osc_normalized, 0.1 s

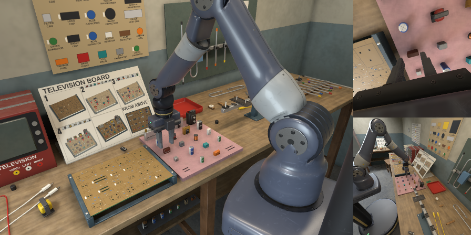R 502 -21 48, 0 0 -100, -28 -96 0, 38. Base. Camera -31 540 564, 57 -67 -47, -78 -63 -4

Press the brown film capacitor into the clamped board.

[0.001, -0.001, -0.022, 0.000, 0.000, 0.000, 0.31, 0.000, 0.000, 0.000]
